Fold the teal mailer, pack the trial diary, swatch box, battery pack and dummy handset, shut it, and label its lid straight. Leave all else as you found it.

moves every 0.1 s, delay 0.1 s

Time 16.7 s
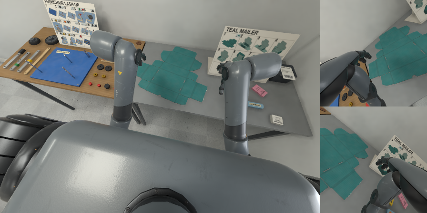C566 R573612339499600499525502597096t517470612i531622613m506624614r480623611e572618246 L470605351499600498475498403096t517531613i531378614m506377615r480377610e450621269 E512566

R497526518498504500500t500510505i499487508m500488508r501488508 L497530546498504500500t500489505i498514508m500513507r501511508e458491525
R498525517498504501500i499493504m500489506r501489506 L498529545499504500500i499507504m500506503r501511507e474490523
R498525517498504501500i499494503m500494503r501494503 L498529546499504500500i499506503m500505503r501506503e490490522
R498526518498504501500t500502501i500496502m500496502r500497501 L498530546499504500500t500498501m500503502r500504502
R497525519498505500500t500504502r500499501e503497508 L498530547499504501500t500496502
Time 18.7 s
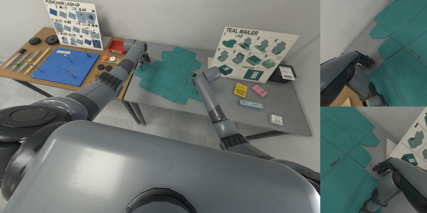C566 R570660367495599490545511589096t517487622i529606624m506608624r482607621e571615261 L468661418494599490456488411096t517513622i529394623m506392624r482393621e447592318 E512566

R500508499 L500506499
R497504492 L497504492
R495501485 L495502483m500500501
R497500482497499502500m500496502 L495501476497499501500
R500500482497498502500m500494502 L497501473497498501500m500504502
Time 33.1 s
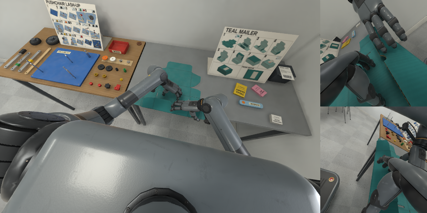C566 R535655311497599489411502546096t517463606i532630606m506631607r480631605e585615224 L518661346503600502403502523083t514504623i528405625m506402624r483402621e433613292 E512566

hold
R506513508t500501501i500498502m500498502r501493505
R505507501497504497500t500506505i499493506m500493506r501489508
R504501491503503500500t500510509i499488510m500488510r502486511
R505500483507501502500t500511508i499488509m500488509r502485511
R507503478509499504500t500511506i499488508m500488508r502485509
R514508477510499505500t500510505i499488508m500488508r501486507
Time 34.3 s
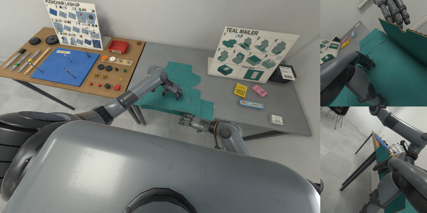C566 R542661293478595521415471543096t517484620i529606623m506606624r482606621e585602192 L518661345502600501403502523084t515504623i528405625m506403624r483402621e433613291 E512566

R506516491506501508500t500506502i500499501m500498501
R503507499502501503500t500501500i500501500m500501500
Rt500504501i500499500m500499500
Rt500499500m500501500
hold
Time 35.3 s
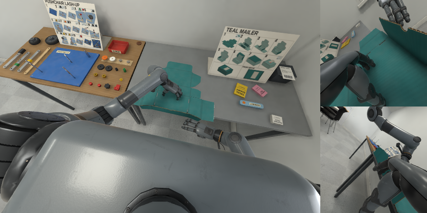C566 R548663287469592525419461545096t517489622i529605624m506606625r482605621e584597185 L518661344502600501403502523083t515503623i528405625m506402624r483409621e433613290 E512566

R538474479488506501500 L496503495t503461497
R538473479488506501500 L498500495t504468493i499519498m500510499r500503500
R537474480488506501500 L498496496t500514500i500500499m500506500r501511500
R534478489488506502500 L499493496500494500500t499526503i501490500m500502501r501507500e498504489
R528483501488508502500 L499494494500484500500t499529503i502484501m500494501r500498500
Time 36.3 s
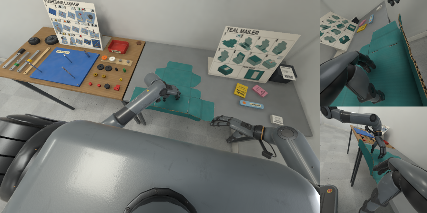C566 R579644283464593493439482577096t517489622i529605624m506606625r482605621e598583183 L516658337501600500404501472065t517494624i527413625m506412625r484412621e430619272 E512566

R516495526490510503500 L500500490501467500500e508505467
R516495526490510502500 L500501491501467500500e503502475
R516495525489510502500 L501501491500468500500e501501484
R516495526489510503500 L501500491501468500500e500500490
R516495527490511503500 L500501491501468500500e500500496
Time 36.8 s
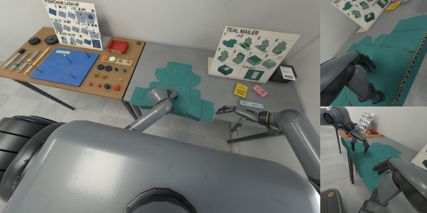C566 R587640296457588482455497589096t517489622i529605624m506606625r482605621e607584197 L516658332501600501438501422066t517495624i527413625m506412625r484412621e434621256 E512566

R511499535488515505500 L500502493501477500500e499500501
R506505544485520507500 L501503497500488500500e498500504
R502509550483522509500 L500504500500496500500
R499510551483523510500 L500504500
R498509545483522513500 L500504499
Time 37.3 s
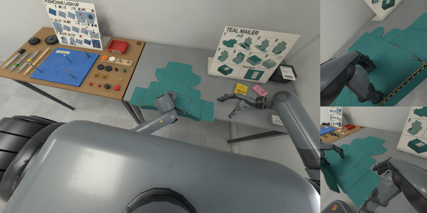C566 R591641318438575476485519597096t517489622i529605624m506606625r482605621e613588216 L516659330501600502463502407066t517495624i527413625m506412625r484412621e433621255 E512566

R498507535483519517500
R498507525483516521500 L500501500
R498506518484514523500 L500501500
R498505515484513525500
R497505513484513525500
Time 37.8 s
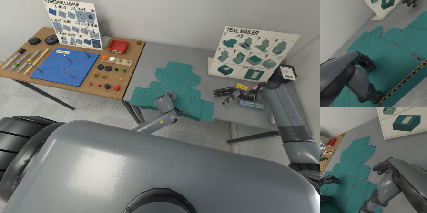C566 R589644334410538480501548588096t517489622i529605624m506606625r482605621e610595235 L516660330500600502463502407066t517495624i527413625m506412625r484412621e433621255 E512566

R496505512484513525500 L500501500
R496505512485512525500
R496505512484512525500
R496505511484512524500 L500501500
R497503507490509516500
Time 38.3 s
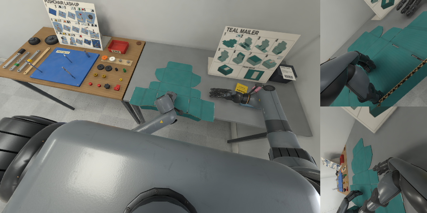C566 R587644342401487499490571570096t517489622i529605624m506606625r482605621e603600246 L516660330501600502463502407066t517495624i527413625m506412625r484412621e433621255 E512566

R498501503496504506500
hold
hold
hold
hold
R500500499
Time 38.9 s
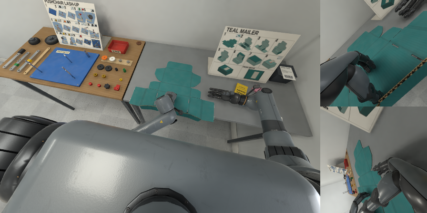C566 R586645343403477506487574566096t517489622i529605624m506606625r482605621e601602248 L516660330501600502463502407066t517495624i527413625m506412625r484412621e433621255 E512566

R499499498
R499499498
hold
hold
hold
L499502499503500499500
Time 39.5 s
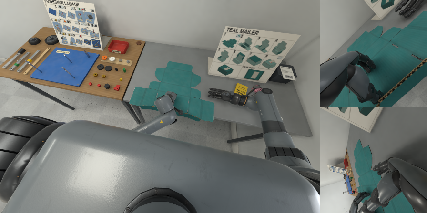C566 R586644343403477506487574566096t517489622i529605624m506606625r482605621e601602247 L516660330501600502463502407066t517495624i527413625m506412625r484412621e433622255 E512566

L499504498506500498500
L499503497508500498500
L498503496510500498500
L498503496511500498500
L499504496511500498500
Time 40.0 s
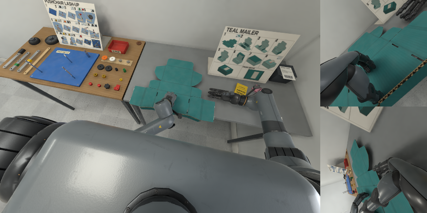C566 R586644343403477506487574566096t517489622i529605624m506606625r482605621e601602247 L516660330504599513463513408066t517494624i527413625m506412625r484412621e430621252 E512566

L499504497511500497500
L498505497511500497500t501500500
L498505497512500498500e490497492
L498506497511500498500
L499506499507500498500
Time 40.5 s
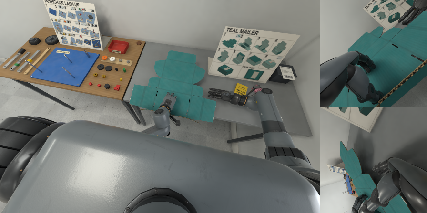C566 R586644343403477506487574566096t517489622i529605624m506606625r482605621e601602247 L516659329508594532464533413065t516494623i527413625m506412625r484412621e426620246 E512566

Lt502501500
hold
hold
R485502505500498502500
R470502510500495504500
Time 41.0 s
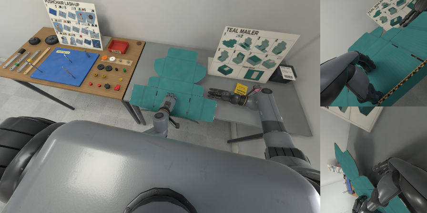C566 R586644343403477505486574566096t517489622i529605624m506606625r482605621e601602247 L516658328510592537465538415065t516494623i527413625m506412625r484412621e425619245 E512566

R463502513500494504500
R464502512500495503500 Lt503501501m500501500
R466502510500495503500
R468502510500495502500 L499507501t503501501
R470502510500496501500
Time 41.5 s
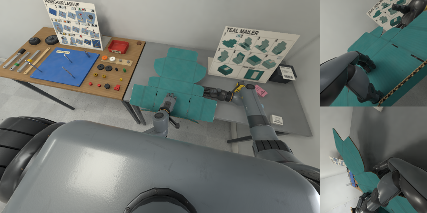C566 R567645348404471495475572564096t517489622i529605624m506606625r482605621e595605254 L516658328510592537465538415065t516494624i527413625m506412624r484412621e425619246 E512566

R471501509500496501500
R478498506500497501500 Lt504502500
R485494503500498501500
R493495501 Lt504503500
hold
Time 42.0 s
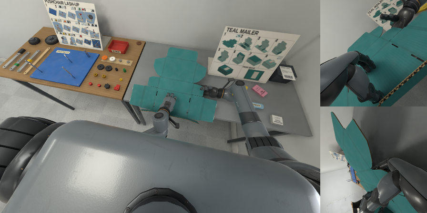C566 R555643351405470490470571563096t517489622i529605624m506606625r482605621e591607257 L516658328510592537465538415065t517494624i527413625m506412624r484412621e425619245 E512566

hold
hold
hold
Lt504503500
R501501501
R501501502
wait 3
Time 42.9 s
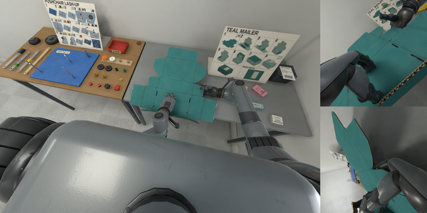C566 R555643351405470490470571563096t517489622i529605624m506606625r482605621e591607257 L516658328510592538465538415065t517494624i527413625m506412624r484412621e425619245 E512566

R500501501501498497500 L500508503495499501500t504504500m500500501
R499501502503497494500 L501509505490499503500
R499501503504496493500 L501509506488499503500
R499500502504496493500 L500510505488500503500
R498500501505496493500i500498501 L500512504487500503500
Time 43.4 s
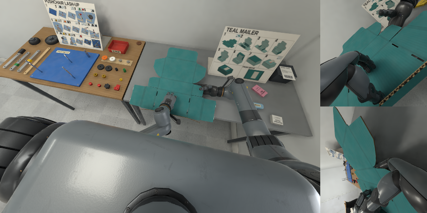C566 R554644351404478484473571565096t517489622i529607623m506606625r482605621e592606258 L516659329506597525464526410067t518496624i527413625m506413624r484412621e427620248 E512566

R498502501506495493500 L500514504487499503500t501501499
R499502501507494493500i500496502 L500515503486499503500t500500499m500498501
R499503499508494493500i499495502 L500517503486500504500t500499500i500499500
R500502496513492493500i499494502 L500516502490500503500m500497501
R501501493519489494500e504497501 L499516500494500502500t500497501m500497502
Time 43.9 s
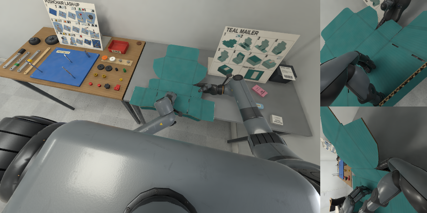C566 R554646350404494474476567571096t517489622i529606623m506606625r482605621e593604260 L517661331502600505463506407068t519498623i527413625m506414624r484412621e433621254 E512566

R501500491522488494500 Lt500496501m500496502
R501501491522488494500i499494502 Lt499496501m500495502
R501501490521488495500 L498516498t499495501i500498501
R501501490520489496500i499493503 Lt499495500i500498500
R500502493512493497500i499492503 L498517499t499494500m500494502
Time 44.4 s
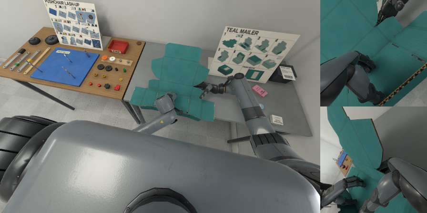C566 R555646344412519456466538586096t517489622i529608623m506606625r482605621e594604259 L517661331501600502463503407068t518497624i527412625m506414624r484412621e434622255 E512566

R500502498504497499500i499491503
Lt498493501i500501500
hold
R500503500500501500500 Lt498493501m500494501
R497505498506508499500 Lt498492500
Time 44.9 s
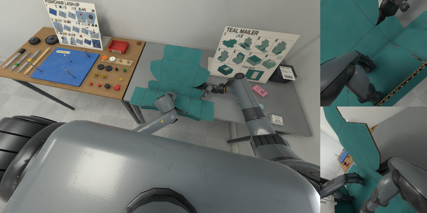C566 R555647344414525455463532587096t517489622i529604624m506606625r482605621e595604259 L517661331501600501464502407068t518497623i527412625m506413625r484412621e435622255 E512566

R494507496511516498500 Lm500493501
R493508494514520497500 Lt498491500
R492509495515521497500i500496501
R492510496515521498500i500497501 Lt498491501
R491511496515521498500
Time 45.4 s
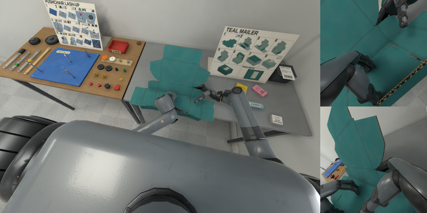C566 R551650343407536490493511599096t517489622i529601625m506606625r482605621e593610239 L517661331501600501464502407068t517496623i527412625m506411624r484412621e435622256 E512566

R491510496515521498500i500499500
R490510495515521498500 Lt499491501
R489512495515521498500i500499500
R489513496514520498500
R492512497508513499500i500502500 Lt499491500m500496501
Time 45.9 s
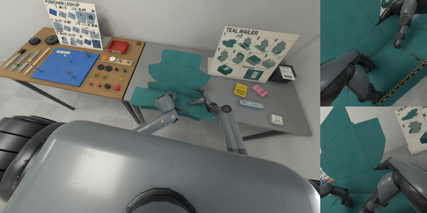C566 R547652343414537536531480593096t517489622i529601625m506606625r482605621e577617219 L517661331501600501463501407067t516495624i527412625m506410625r484412621e435622256 E512566

R495511499 Lt500491500m500497501
Ri500502500
Lm500498501
Lm500499501
Rm500499499
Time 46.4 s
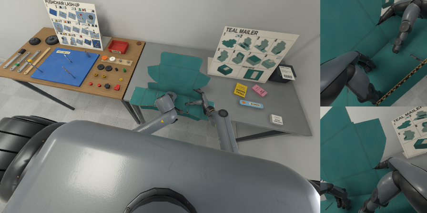C566 R547653342418537545537474589096t517489622i529605624m506606625r482605621e569618215 L517661331501600501463501407067t516495624i527412625m506410625r484412621e435622256 E512566

R497511501 Lm500499501
R497518501 Lm500500501
R497525501 Lt501490500
R495531501m500501500
R494533501i500502499 Lm500502501
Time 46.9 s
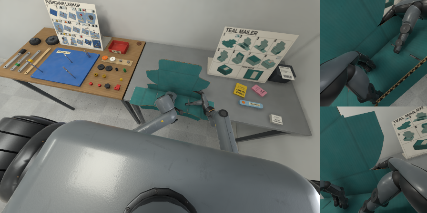C566 R548655343420539546537471588096t517489622i529603625m506605624r482605621e569619217 L517661332501600502463502407067t516494624i527412625m506409625r484412621e435622257 E512566

R501504506499500500500i500501499m500500501r500499500 L501503506499500500500m500503500
R501503507 Lt501494500m500504500
Ri500503499 L501504506t500501500m500505500
R498505499i500504499 Lt500505500
Lt500505500m500498500
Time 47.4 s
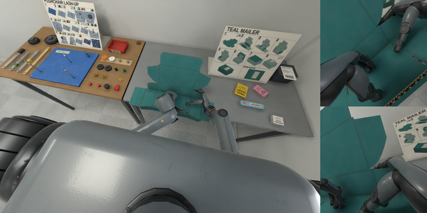C566 R548655343422542547536469588096t517489622i529602625m506605625r482605621e569618214 L517660330501600501463501407059t517489623i527412625m506415625r484412621e435622255 E512566

R498506499i500503499 L499504500t500506500m500498500
R500506500499500503500m500500499 Lt500506500
hold
Ri500499500 Lt500505500
Lt500505500
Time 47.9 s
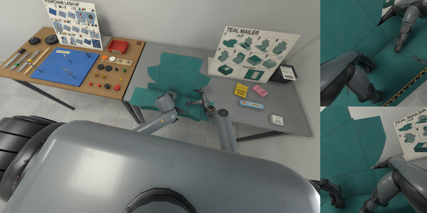C566 R548655343422542546536469588096t517489622i529605624m506605624r482605621e569618214 L517660331501600501463501407064t517493624i527412625m506413625r484412621e435622255 E512566

R499506499
Lm500499500
R498506498497501502500
R494506495492503499500 Lm500498500
R490504494490505498500m500499500
R490505495493504499500m500499501e491499491
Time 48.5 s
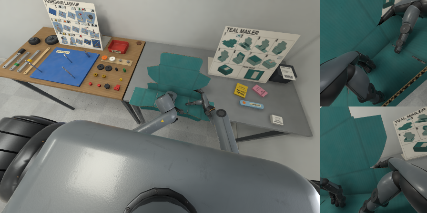C566 R548655342424546545536473589096t517489622i529604624m506605624r482605621e571618213 L517661331501600501463501407067t517496624i527412625m506413625r484412621e435622255 E512566

R491507498496503501500e490501497 Lt500501500
R494507499497501501500i500499501m500500501
R495507499i500498501 L499503501t500499500m500499500
Lt500498500
Lt501497500
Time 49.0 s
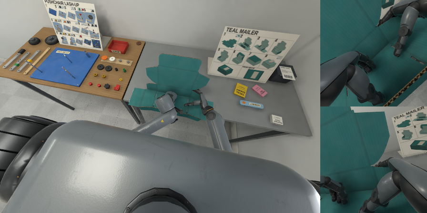C566 R546656341427551545540478589096t517489622i529606623m506604625r482604621e567618211 L517661331501600501463501407069t516498624i527412625m506412624r484412621e435622255 E512566

Ri500497501
R495510499i500497501 Lt501496500
R496514499i500496501m500500499 Lt501496500
R495517499 Lt501495500
R494519499m500501499
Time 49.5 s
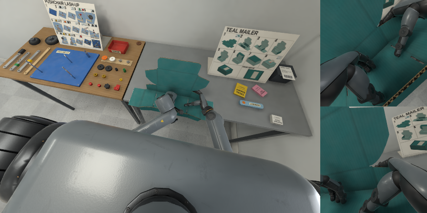C566 R546657342428551546540476589096t517489622i529602624m506604625r482604621e568618211 L517661331501600501463501407068t517496623i527412625m506411624r484412621e435622256 E512566

R493518500m500501500
Lt501495501
R493516500i500499500 Lm500501501
Rt499501500i500498500
Rt498501500i500497500 Lm500502500
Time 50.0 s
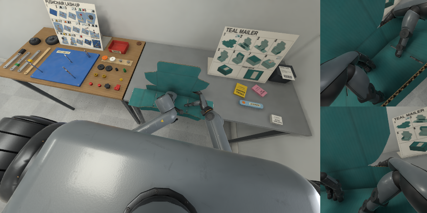C566 R547658342430554547540475588096t518489622i529601625m506605624r482604621e568618212 L517661331501600501463501407067t517495624i527412625m506411625r484412621e435622256 E512566

Ri500497501 L500508502
Ri500497501 L499513500
R493511501t497501500i500499501 L499514499
R493505501i500502500 Lt501497500
R494501503i500503499
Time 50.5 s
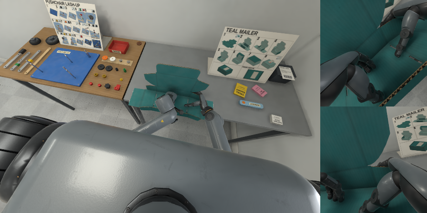C566 R547658342429554546539476589095t517490623i528598626m506605624r482604621e567618212 L518661331501600501463501407065t516493624i527412625m506412624r484412621e435622256 E512566

R496498506i500503499
R497501507t501499500 Lm500499501
R498508506i500499500
R498514503t501500500m500499500 Lm500498501
R496518501i500497501 Lt502497501
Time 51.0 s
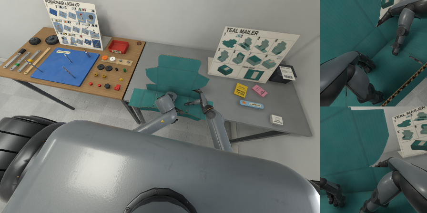C566 R547657343427551546539477589096t516489622i528600625m506605624r482604621e568618213 L517661331501600501463501407065t516494623i527412625m506413624r484412621e435622256 E512566

R495519500i500500501
Ri500504499
Lt503499501
Ri500504499 Lt503500500
hold
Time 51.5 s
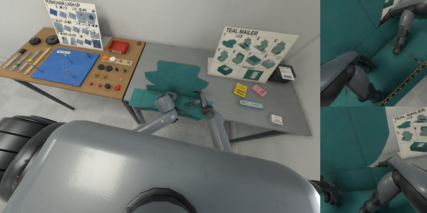C566 R548658344430554547539475588096t517489622i529603624m506604624r482604621e569618214 L518661331501600500463501407064t516492624i527412625m506412625r484412621e436622256 E512566

R493515501m500500501 L498514501t503501500
L498512501t502498500i500501500m500501500r500501500
L497496501500499501500t501495500i500505500m500505500r501506500
Rt499500500 L495473501501498501500t500495500r500505500e495499502
L487458504501499500500t499495500i500505500m500505500r500505500e489498507
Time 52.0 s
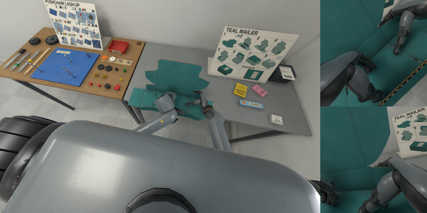C566 R548658344430554546539476589096t519488622i529605624m506604625r482604621e568618214 L516658330500600500464500407059t518490623i527415625m506414624r484415621e435622255 E512566

Rt497501500m500500499 L477456507500501500500i500505500m500505500r500505500e486497508
R491514498i500499500 L466464511499504501500t500497500i500502500m500501500
Rm500501499 L459472515499507501500t501483498i499509499m500505499
Rt497501500 L453480517501508499500t501500500i500501500m500501500
L450486516503509497500t500503500m500502500
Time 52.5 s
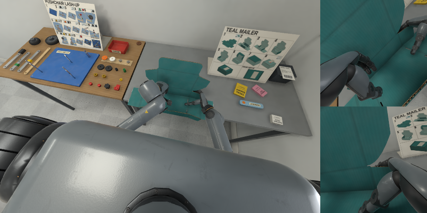C566 R548658344429554546539476589096t518488622i529603624m506605624r482604621e568618214 L500638334500600501457501410040t517478623i526424624m506420624r485421621e425620258 E512566

Rt496502499 L448494513506510495500
L447500511510510494500i500499500
Rt496504500 L445504510512511493500
Rt498501501i500495502m500498501r500497500 L445505510511511491500
Rt499503502i499494502m500497501r501492500 L451507511508506486500
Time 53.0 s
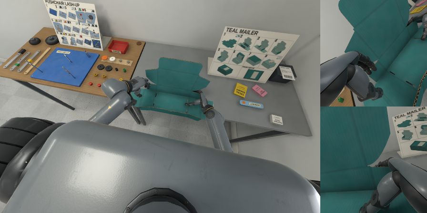C566 R548658344429554546539476589096t517489621i529604624m506605624r482604621e568618214 L472636340513598516442521421047t517485623i526421625m506421624r485421621e400607246 E512566

R492515499t499502501 L458509512503501480500
L473510511496494475500
Rr500499500 L488511510489489472500
Ri500499500 L497513508486488472500
L499513507486488473500e492491513
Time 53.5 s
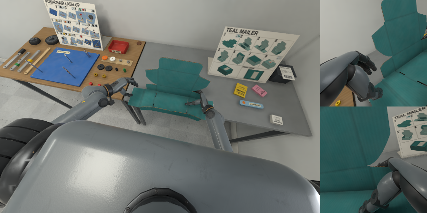C566 R548658344429554546539476589094t518490622i528598626m506602625r483597621e569618214 L457640345551585515461538416047t517485623i526421625m506421624r485421621e384588241 E512566

L498514507485488474500e505508502
Rt499500500 L499514507485487473500e522529488
Rt499499500i500501500 L501514506485487471500
Rt499498499i500502500m500501500 L501515505485487471500
Rt498497499 L501515507485488471500
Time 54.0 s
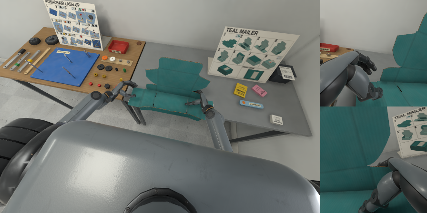C566 R548658344429554546539476589094t519490623i528599626m506602625r483597621e569618214 L458646347584553512499524403047t517485623i526421625m506421624r485421621e390595240 E512566

L502515510485488471500
Rt498497499 L506513524489490478500
L510510541493494488500e512517533
Ri500500499 L512507552497498496500e505512547
L512506555499499499500e506509551
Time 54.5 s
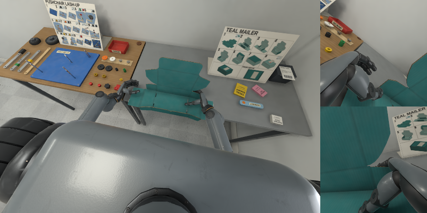C566 R548658344429554546539476589096t519488622i528600625m506603625r483597621e568618214 L461651360596521520520500402047t517485623i526421625m506421624r485421621e404609243 E512566

Rt498497499 L520505543
L533505525
L531505500
R491514497t498500499i500502499 L516504478
Rt499504501i500499500m500499500 L508503468500504501500
